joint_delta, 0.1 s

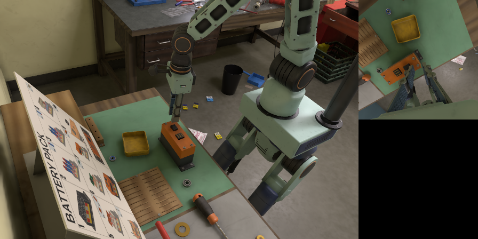R joints -4 16 -33 129 13 38 158, 352 -160 131, 0 -1 -100, -29 -96 1, 26. Torso joints 371. Base. Camera 790 469 795, -44 -60 -67, -85 51 11

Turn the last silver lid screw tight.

R520476508485471531402523 B500500500
